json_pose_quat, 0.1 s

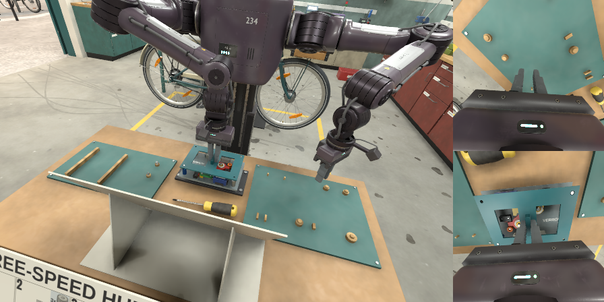R 363 1 79, 0 0 -100, 0 -100 0, 9. L 355 348 96, 0 0 -100, 77 -64 0, 19. Base. Camera 908 144 548, -78 -15 -61, -25 97 8
{"right": {"position": [0.363, 0.001, 0.079], "rotation": [0.001, -1.000, 0.002, 0.000], "gripper": 0.009}, "left": {"position": [0.355, 0.348, 0.096], "rotation": [0.001, 0.906, 0.423, 0.000], "gripper": 0.019}, "base": [0.000, 0.000, 0.000]}

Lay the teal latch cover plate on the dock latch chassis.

{"right": {"position": [0.363, 0.000, 0.075], "rotation": [0.000, -1.000, 0.002, 0.000], "gripper": 0.000}, "left": {"rotation": [0.000, 0.906, 0.423, 0.001]}}
